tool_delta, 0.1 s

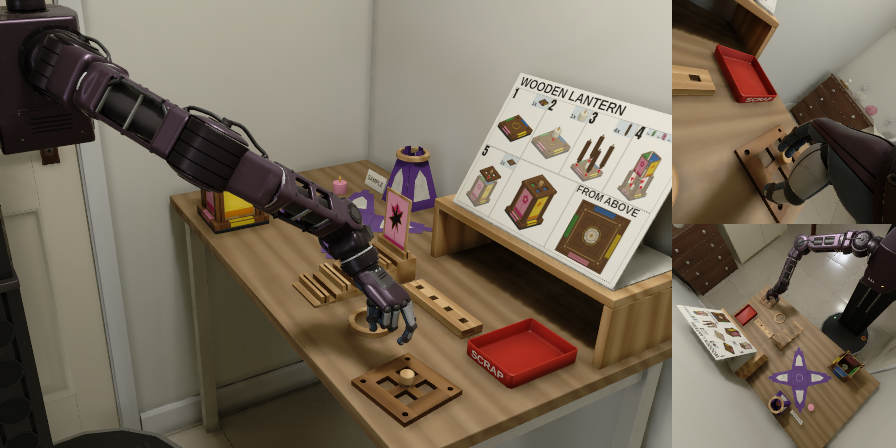R 95 635 940, -1 100 -2, 83 0 -55, 42, tips 12 12 105, 20 67 106, 5 67 105, -8 33 55, -18 33 50. Base. Camera 1512, 1 42 91, 100 -1 0

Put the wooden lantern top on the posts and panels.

R482534506500501516499t500500500i500500500m500500500r500500500l500500500 B500500500
